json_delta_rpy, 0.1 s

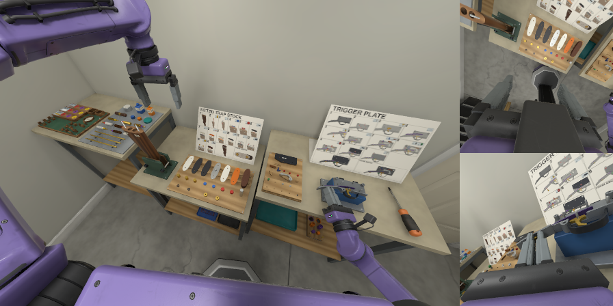R 453 -373 941, 100 7 0, 7 -94 -34, 8. L 545 263 1257, 0 0 -100, 0 -100 0, 94. Base. Camera 127 7 1530, 64 6 -77, 9 -100 0

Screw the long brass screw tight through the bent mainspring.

{"right": {"position": {"x": 0.6, "y": -0.1, "z": 0.4}, "rotation": {"roll": 11.7, "pitch": 0.9, "yaw": 0.1}, "grip": 0.00}}
